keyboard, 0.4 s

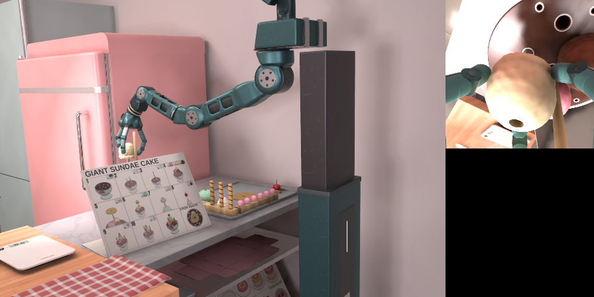R -401 300 1846, -15 97 -19, 80 1 -60, 72, tips 0 -42 152, 39 22 152, -40 23 152. Base. Camera 563, -1 16 99, 100 4 0

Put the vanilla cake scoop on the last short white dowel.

> f10 x15
